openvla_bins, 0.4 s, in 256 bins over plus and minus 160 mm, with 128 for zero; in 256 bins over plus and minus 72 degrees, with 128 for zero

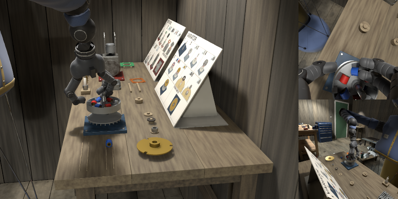R -195 -3 1097, -1 76 65, 87 -32 38, 46, tips 0 -35 159, 15 33 160, -15 34 160. Base. Camera 456, 0 -94 -34

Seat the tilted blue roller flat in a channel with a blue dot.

127 128 129 128 128 128 77 128 128 128 128 128 128 128 128 128 128 128 128
